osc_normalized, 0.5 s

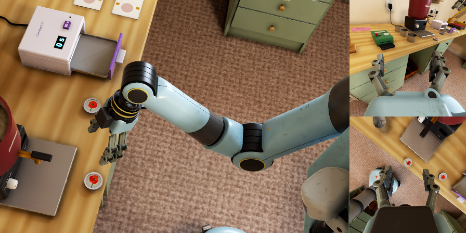R 546 -144 1004, 29 25 -92, 64 -76 -1, 72. L 403 314 885, 79 -59 -14, -58 -81 9, 104. Camera 412 277 1997, -2 -48 -88, -97 -19 12

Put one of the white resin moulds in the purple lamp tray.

[0.003, 0.000, -0.283, 0.000, 0.000, 0.000, -0.38, -0.003, 0.000, -0.286, 0.000, 0.000, 0.000, -1.00]
